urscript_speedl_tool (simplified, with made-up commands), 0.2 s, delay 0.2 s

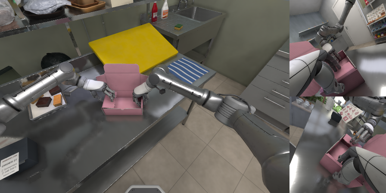R -20 601 468, 3 100 0, -99 3 -12, 3, tips 16 37 134, 28 57 135, 6 55 134, -11 47 60. L -212 559 463, 35 94 -4, -94 35 0, 44, tips 13 -16 134, 25 -76 135, 7 -77 135, -11 -44 72. Base. Head 0 49. Camera 1476, 0 75 66, 100 0 0

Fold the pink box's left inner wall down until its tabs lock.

right: speedl(in_tool([0.000, 0.000, 0.000, 0.00, 0.00, 0.00]), a=5)
right: rq_move(255)
right: set_thumb([0.000, 0.000, -0.005])
right: set_index([0.000, 0.000, 0.000])
right: set_middle([0.000, 0.000, 0.000])
right: set_ring([0.000, 0.000, 0.000])
left: speedl(in_tool([-0.003, 0.011, 0.039, -0.57, 0.01, -0.02]), a=5)
left: rq_move(172)
left: set_thumb([0.005, -0.041, -0.005])
left: set_index([0.000, 0.006, -0.005])
left: set_middle([0.000, 0.025, -0.005])
left: set_ring([0.000, 0.000, -0.005])
set_base([0.000, 0.000, 0.00])
set_head([0.00, 0.00])
